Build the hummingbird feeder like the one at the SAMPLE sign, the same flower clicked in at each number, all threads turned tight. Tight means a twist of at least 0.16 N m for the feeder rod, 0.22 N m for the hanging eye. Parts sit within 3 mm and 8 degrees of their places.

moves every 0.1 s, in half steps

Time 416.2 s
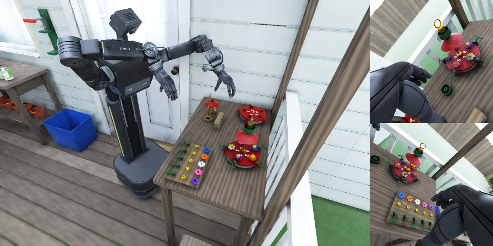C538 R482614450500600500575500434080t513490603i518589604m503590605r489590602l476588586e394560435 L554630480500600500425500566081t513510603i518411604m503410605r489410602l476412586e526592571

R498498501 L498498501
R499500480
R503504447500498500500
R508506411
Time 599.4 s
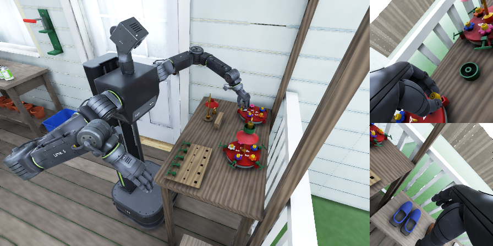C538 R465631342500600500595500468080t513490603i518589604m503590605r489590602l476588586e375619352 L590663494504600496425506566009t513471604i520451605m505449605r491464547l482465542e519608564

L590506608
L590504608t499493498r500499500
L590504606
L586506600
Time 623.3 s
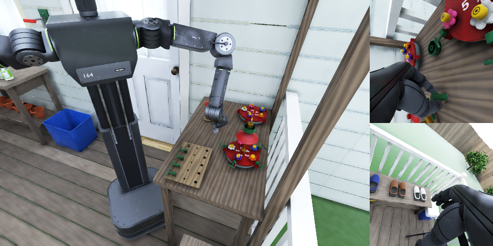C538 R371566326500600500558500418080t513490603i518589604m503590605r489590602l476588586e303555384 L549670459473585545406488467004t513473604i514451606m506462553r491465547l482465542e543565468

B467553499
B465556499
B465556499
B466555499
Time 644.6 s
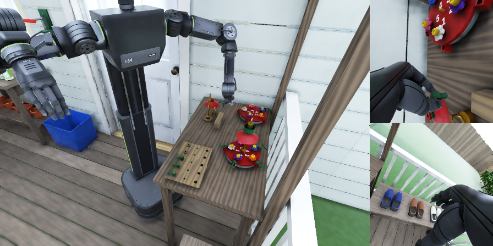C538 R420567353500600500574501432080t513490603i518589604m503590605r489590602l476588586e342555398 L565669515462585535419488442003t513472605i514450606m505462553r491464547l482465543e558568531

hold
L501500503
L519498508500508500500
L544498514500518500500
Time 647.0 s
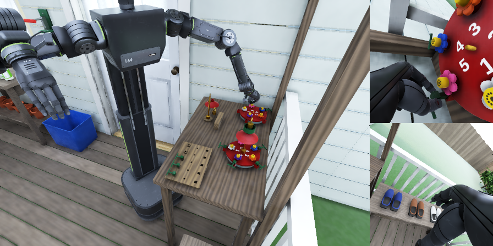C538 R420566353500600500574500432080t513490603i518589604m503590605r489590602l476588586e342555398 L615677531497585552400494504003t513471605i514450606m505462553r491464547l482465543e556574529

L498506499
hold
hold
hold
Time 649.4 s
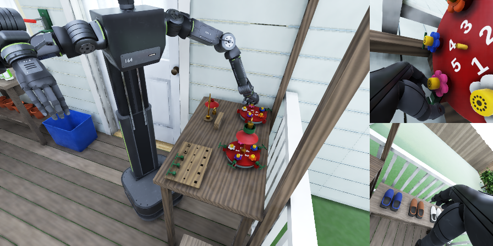C538 R420566353500600500574500432080t513490603i518589604m503590605r489590602l476588586e342555398 L615680531497585552400494504017t513482605i513440606m505463561r491466555l482467550e556578526

L499492502l500500501
L499462502m500500501
L493432496499500502500
L472428472499510506500
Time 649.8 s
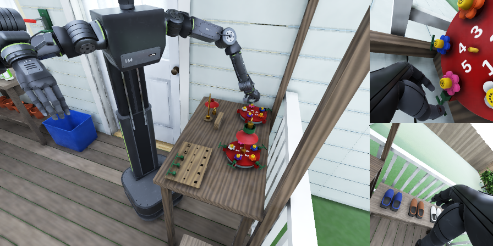C538 R420567353500600500574501432080t513490603i518589604m503590605r489590602l476588586e342555398 L615673530497585552400494505017t513482605i513440606m505464562r491466556l482467550e557573530

L444446443500522513500e505444539
L424472417499532520500
L412492404499536524500
L406502399499536524500
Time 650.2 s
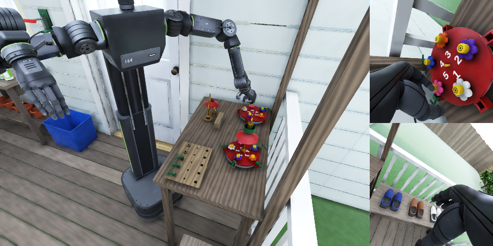C538 R420566353500600500574500432080t513490603i518589604m503590605r489590602l476588586e342555398 L602668515497585552404483524017t513482605i513440606m505464562r491466556l482467550e557565536

L404504398500538525500
L404504398503538524500
L404506398503538524500e511506461
L404506398503536520500e512512452
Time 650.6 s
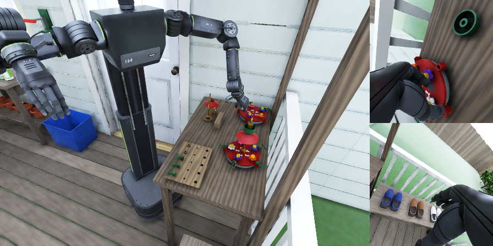C538 R420566353500600500574500432080t513490603i518589604m503590605r489590602l476588586e342555398 L585669497498584554416469545017t513482605i513440606m505464562r491466556l482467550e558565532

L404506398501536516500e511512449
L404506398499538511500e509518444
L404506400496538507500e507522440
L403506401495538504500e504526437
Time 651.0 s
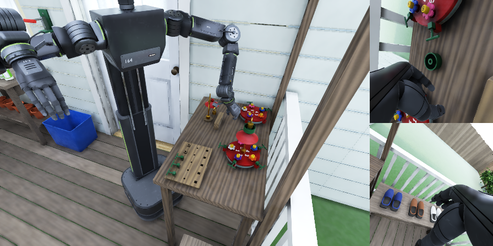C538 R420567353500600500574501432080t513490603i518589604m503590605r489590602l476588586e342555398 L568670478506584553431465563017t513482605i513440606m505464562r491466556l482467550e560568522

L403506402494536503500e500528430
L404506402494536503500e496530426
L405506401494536503500e492532421
L405506401495536504500e487532417
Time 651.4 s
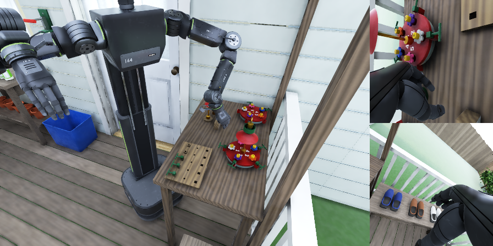C538 R420567353500600500574500432080t513490603i518589604m503590605r489590602l476588586e342555398 L551672460516586548448466578017t513482605i513440606m505464562r491466556l482467550e559574509

L405506401495536506500e484530415
L405506401495538506500e478528412
L406506403495538506500e472526411
L406506403494538503500e466524410
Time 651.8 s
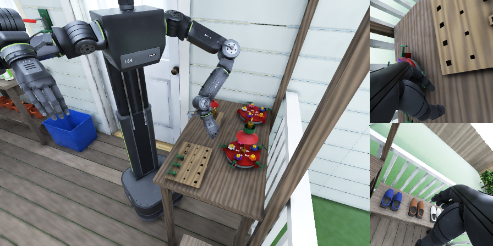C538 R420567353500600500574500432080t513490603i518589604m503590605r489590602l476588586e342555398 L535673441524588541469467589017t513482605i513440606m505464562r491466556l482467550e556579493

L406506403493536505500e461524414
L406506403488536505500e458526421
L408506404482536504500e455526431
L407506406478538504500e453526439
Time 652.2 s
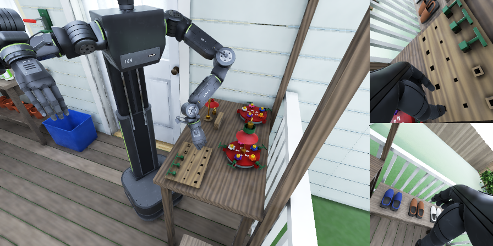C538 R420567353500600500574500432080t513490603i518589604m503590605r489590602l476588586e342555398 L518674423530591529490473596017t513482605i513440606m505464562r491466556l482467550e548584478

L409506407473538504500e452526445
L409508407471538507500e452526450
L409508407472538510500
L411506406474538511500
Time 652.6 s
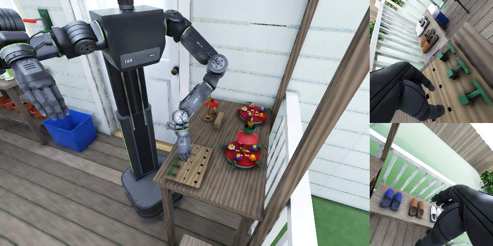C538 R420567353500600500574500432080t513490603i518589604m503590605r489590602l476588586e342555398 L501676404530595507515489598017t513482605i513440606m505464562r491466556l482467550e539588468

L416506411474536511500
L429506424477532510500e451518468
L447504443482524509500
L469502468488516505500
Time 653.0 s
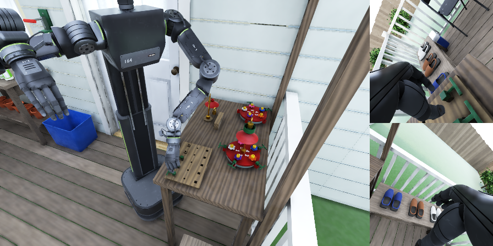C538 R420567353500600500574500432080t513490603i518589604m503590605r489590602l476588586e342555398 L488677390524597490533502595017t513482605i513440606m505464562r491466556l482467550e530592461

L488500489
L500498500497502501500
hold
hold
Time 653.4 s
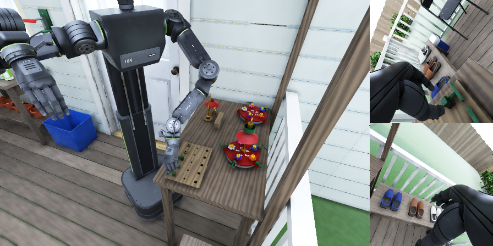C538 R420567353500600500574500432080t513490603i518589604m503590605r489590602l476588586e342555398 L487677389523597488534503594017t513482605i513440606m505464562r491466556l482467550e529592461

hold
hold
hold
L503498504
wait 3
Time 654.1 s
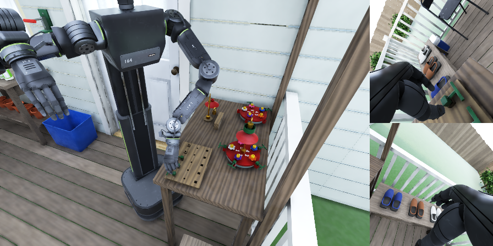C538 R420567353500600500574500432080t513490603i518589604m503590605r489590602l476588586e342555398 L488677390523597488534503594017t513482605i513440606m505464562r491466556l482467550e529592461

L504514502
L504530500
L504540500
L504536502
